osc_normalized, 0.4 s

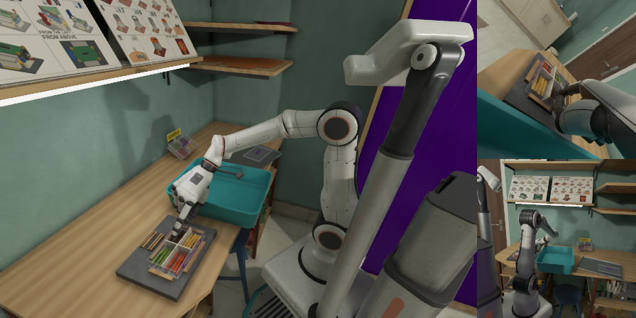R 431 351 40, 17 22 -96, -43 90 13, 0, tips 47 111 134, 40 157 173, 8 57 91, -14 54 84, -31 53 78. Base. Camera -177 585 652, 69 -52 -49, -58 -81 4

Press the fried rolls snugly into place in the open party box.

[-0.003, -0.012, -0.006, -0.233, 0.328, 0.004, 1.00, 0.000, 0.000, 0.000, 0.000, -0.013, 0.001, 0.000, 0.000, 0.000, 0.000, 0.000, 0.000, 0.000, 0.000, 0.000, 0.000, 0.000, 0.000]
